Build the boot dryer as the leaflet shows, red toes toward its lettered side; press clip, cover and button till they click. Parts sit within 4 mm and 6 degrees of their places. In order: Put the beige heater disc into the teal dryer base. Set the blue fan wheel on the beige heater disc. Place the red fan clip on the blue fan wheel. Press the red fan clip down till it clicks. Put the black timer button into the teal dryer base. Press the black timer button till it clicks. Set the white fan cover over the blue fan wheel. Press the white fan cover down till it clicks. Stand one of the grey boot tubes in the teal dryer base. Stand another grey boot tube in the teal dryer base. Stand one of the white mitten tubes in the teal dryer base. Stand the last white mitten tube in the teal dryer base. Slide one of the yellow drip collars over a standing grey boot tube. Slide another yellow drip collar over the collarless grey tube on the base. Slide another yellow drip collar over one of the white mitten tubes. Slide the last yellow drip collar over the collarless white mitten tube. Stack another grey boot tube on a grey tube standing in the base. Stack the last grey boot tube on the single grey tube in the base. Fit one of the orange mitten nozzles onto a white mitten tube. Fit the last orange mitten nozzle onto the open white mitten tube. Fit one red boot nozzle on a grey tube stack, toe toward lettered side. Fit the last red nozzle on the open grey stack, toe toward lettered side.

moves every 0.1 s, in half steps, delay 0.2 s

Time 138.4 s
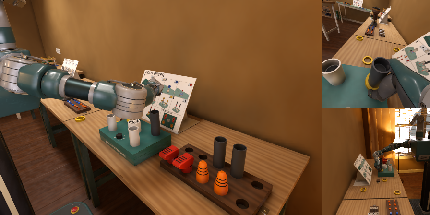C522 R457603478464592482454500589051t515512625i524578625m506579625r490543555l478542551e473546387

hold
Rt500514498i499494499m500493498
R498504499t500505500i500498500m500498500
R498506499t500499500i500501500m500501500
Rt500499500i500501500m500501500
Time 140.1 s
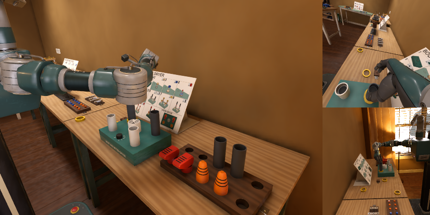C522 R449569481466592482452500588070t515504625i524589626m506589625r490540565l479539559e476534389

R403538547503492499500e498516558
R404542545503492497500
R406542546503492497500
R406542546503494497500
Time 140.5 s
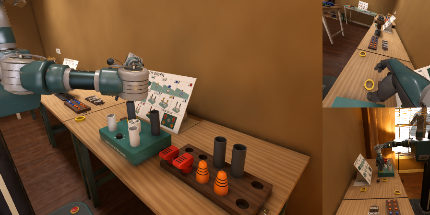C522 R429577491469593481447500585070t515504625i524589626m506589625r490540566l478539560e476536402

R406542546503494497500
R406540546503494497500e480516576
R406542546501492498500e475516580
R406542546501492496500e468520582
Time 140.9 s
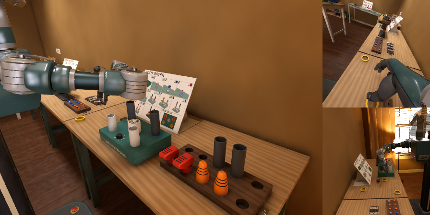C522 R412585500472594481443500582070t515504625i524589626m506589625r490540566l478539560e473540414

R406542546503494497500e462524578
R406540544503494497500e459520575
R406540544503492497500e453520575
R411542543503492497500e445524575
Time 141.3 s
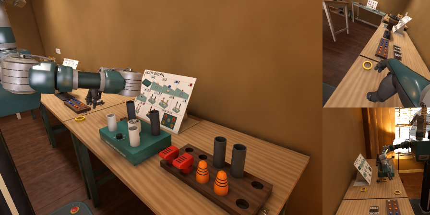C522 R389596511475595480438500578070t515504625i524589626m506589625r490540566l478539560e464545436

R416542540503494499500e446524563
R431538533503496499500
R446536525503496499500
R465534516
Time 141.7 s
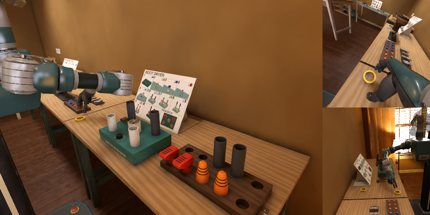C522 R373603519477595480434500575070t515504625i524589626m506589625r490540566l478539560e455549448

R481528508
R491516503
hold
R498500499501500498500
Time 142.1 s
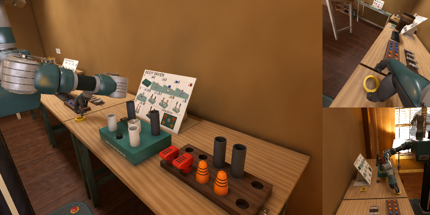C522 R367610522478595480433500574070t515504625i524589626m506589625r490540566l478539560e448553453

hold
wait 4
R501500498
hold
hold
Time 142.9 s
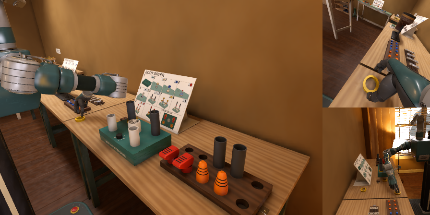C522 R366610522479596480433500574070t515504625i524589626m506589625r490540566l478539560e447553454

hold
R495516496
R495534494
R495540494
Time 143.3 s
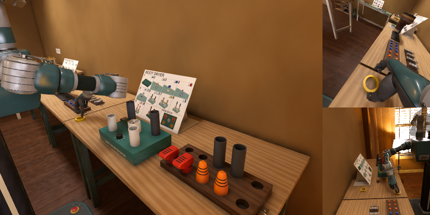C522 R367612522479596480433500574070t515504625i524589626m506589625r490540566l478539560e447554453

R499532497
R498518499
hold
hold
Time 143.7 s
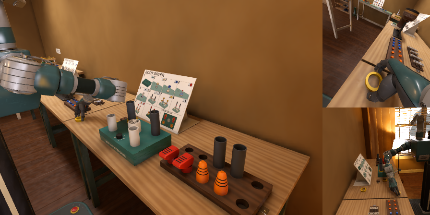C522 R366618521479596480433500574070t515504625i524589626m506589625r490540566l478539560e446557453

Rt500502500i500498500m500497500
R498498499t500504500i500496500m500495500
Rt500504500i500496500m500495500
Rt500504500i500496500m500495500
Rt500504500i500495500m500495500
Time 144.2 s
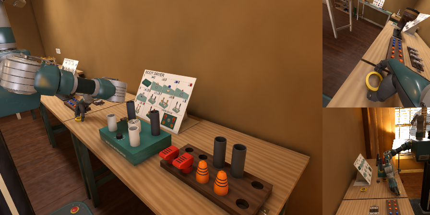C522 R366618521479596480433500574064t515507625i524586626m506585625r490540566l478539560e446558453

Rt500504500m500495500
Rt500504500i500495500m500495500
R500496500t500499500i500495500m500501500
R500480500i500495500m500501500
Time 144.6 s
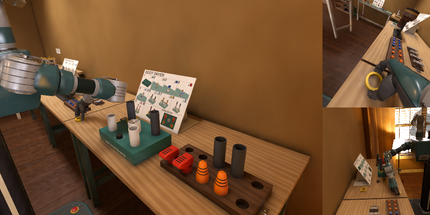C522 R366618521479596480433500574055t515510625i524580626m506580625r490540566l478539560e446558453

R501462496t500504500i500499500m500498500
R509442486t501513499i499497499m500494499r500500498l501500498e526464491
R524432472500502500500t501519498i499494499m500491498r500500497e540456479
R545436451500504500500t501518498i499492499m500491498r500500497l501500497e556460455
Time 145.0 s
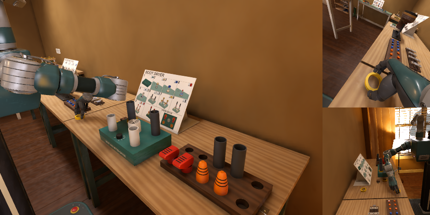C522 R367613521479596480433500574054t515510625i524578626m506579625r490540566l478539560e447556453

R559446433499504502500t501518498i499490499m500490498r500500497e566468431
R569456423499504502500r500500497l501500497e567472416
R572464420498506499500r500500497
R572470420498506499500r500500497l500500498
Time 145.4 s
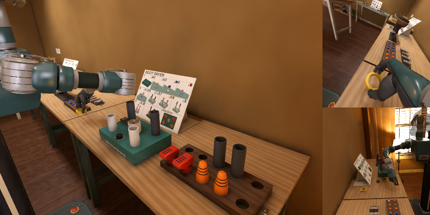C522 R377599510478596482435499576051t515512624i524578625m506579625r490540562l479539556e458547444

R573470422498506499500t501519498r500500497l500500498
R574470425497504501500
R574468425497504501500r500501498l500501498e531474390
R577470428498504499500e523472388
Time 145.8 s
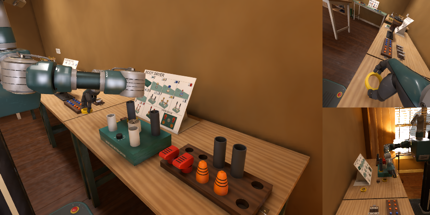C522 R394592493477596482439500579051t515512625i524578625m506578625r491540559l479539553e471542422

R581470431500506500500e511478386
R583470436r499501499l500501499e504478390
R585470439498504499500
R587468444498506499500
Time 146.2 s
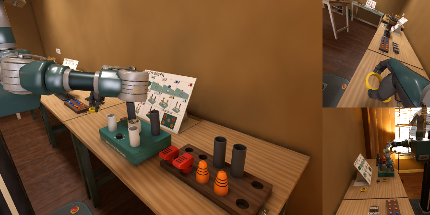C522 R414585475475596484442499582051t515512625i524578625m506578625r490541557l479541552e476535391

R590470447498506499500r500502499
R594470450498504499500
R595470453497504501500
R596470457497506501500
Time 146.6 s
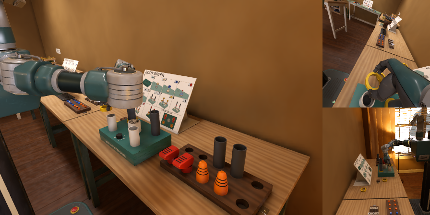C522 R434578464475595484446500584051t515512625i524578625m506578625r490543556l478541551e473532372

R597472459e486484458
R598472462500504500500e489482469
R598472462500506500500
R598470462499506497500
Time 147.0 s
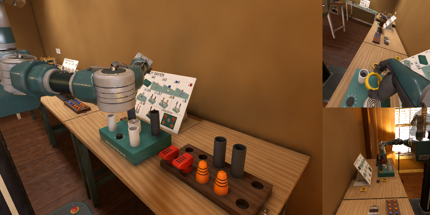C522 R453573455473595485448500586051t515512625i524578625m506578625r490543556l478541551e470530364

R598472462499504497500
R594478463498504499500
R587488465498504499500
R569508474498504499500
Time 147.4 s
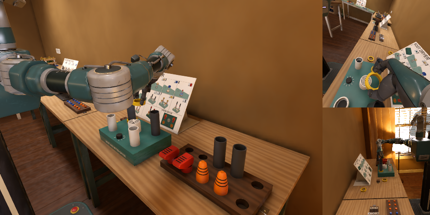C522 R477567446473595486453499588051t515512625i524578625m506578625r490543556l478541551e469528361

R548526482
R524534491
R505532497
R497518501
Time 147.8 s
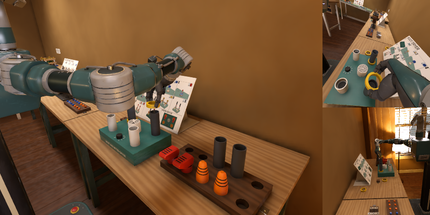C522 R489570442472595486454500589051t515512625i524578625m506578625r490543556l478541551e470529363

R496506501
hold
hold
hold
hold
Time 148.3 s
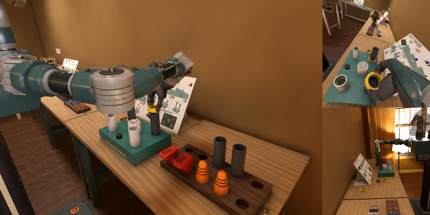C522 R489573442473595486454500589051t515512625i524578625m506578625r490543556l478541551e470530363

R497498501
hold
R495498503
R496498501
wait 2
R497500501503500499500
R496500501504500495500e499494496
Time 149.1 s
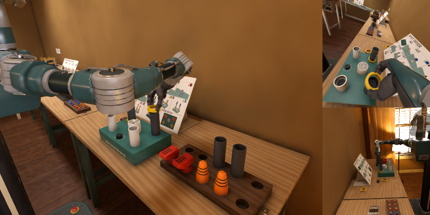C522 R489573442473595486454500589051t515512625i524578625m506578625r490543556l478541551e470530363

R496502501504500493500e498492493
R494502500504500493500
R496504501504500495500
R497508501
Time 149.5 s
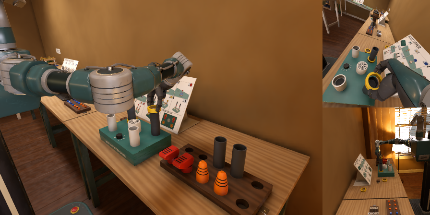C522 R489574442476596488454499589051t515512625i524578625m506578625r490543556l478541551e469529362

R497510501
R496510501
R496508499
R498508499
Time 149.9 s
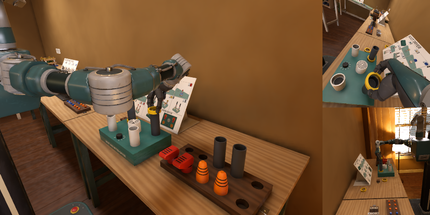C522 R489576442477597489454499589051t515512625i524578625m506578625r490543556l478541551e469529361

R498510499
R497510501
R497506501
hold
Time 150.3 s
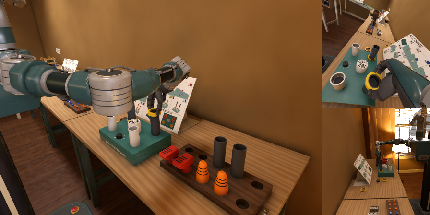C522 R489578442477597489454499589051t515512625i524578625m506578625r490543556l478541551e469530361

hold
hold
R496510499497500501500
R498522499497500503500
R499536502496500505500
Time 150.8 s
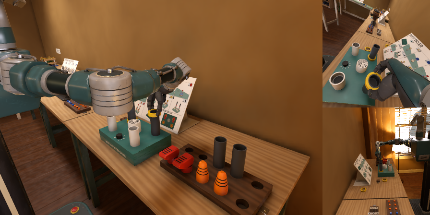C522 R489579442477597489454499589051t515512625i524578625m506578625r490543556l478541551e469530361

R499544502496500507500
R497550501498500508500
R497550501498500508500
R499546502496500507500
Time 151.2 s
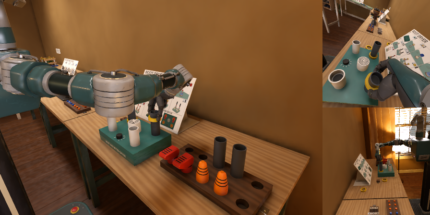C522 R489588442473595486454500589051t515512625i524578625m506578625r490543556l478541551e470534364

R499544502496500507500
R500538500496500507500
R498532499496500505500
R498522499e506502514
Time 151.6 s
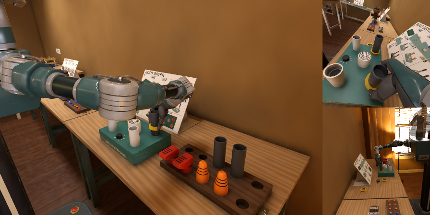C522 R489598443467593484454499589051t515512625i524578625m506578625r490543556l478541551e471538368

R497516501499500502500e501502509
hold
R498504499
hold
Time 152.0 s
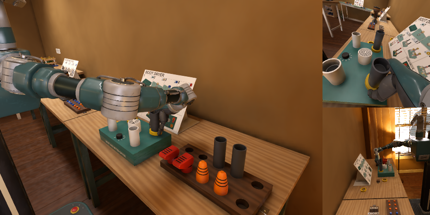C522 R489602443465592482454499589051t515512625i524578625m506578625r490543556l478541551e471539370

hold
R497502501t500514498i499493499m500493498
R497504501t500505500i500498500m500498500
Rt500499500i500501500m500501500
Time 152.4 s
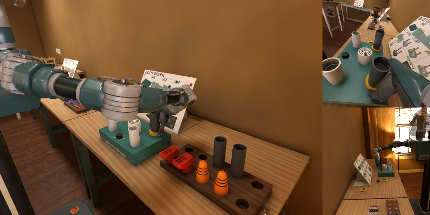C522 R489603442465592482454499589051t515512625i524578625m506578625r490543556l478541551e471539370

R496498499t500499500m500501500
R496480499t500499500i500502500m500502500
R498458499t500498500i500503500m500502500
R498434499t500495500i500507500m500506500r500499501l500499501
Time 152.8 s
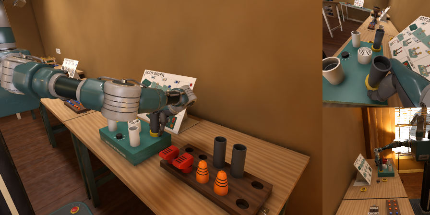C522 R489603443465592482454499589055t515510625i524579626m506580625r490543556l478541551e471539370

R497416501t500494500i500509500m500508500r500499502l501498503
R496400501t500496500r500498506l500498505
R495392503r500499504e502462494
R491394516498504499500l500500502
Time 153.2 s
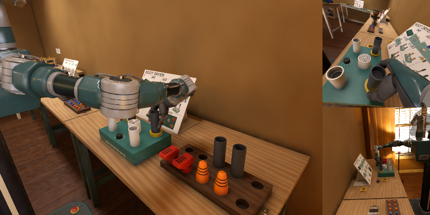C522 R489590442465592483454499589066t515505625i524586626m506586625r490542557l478540552e471535368

R484408537499510497500r500498503l501500502
R471442566499516496500t500501500r500498503
R461474590499522496500r500499503
R457496602500524494500l500500502
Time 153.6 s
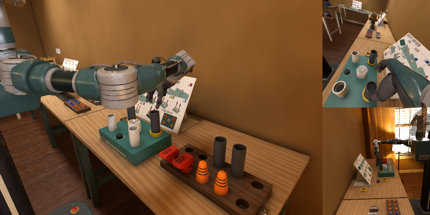C522 R488569446465592483457500590070t515504625i524589626m506589625r490540562l478539556e472528368

R457506602500524494500r500501501e512496542
R455510601500526494500r500501501e510494541
R455512601501526492500r500501501e510496547
R455512603501526492500e510500556
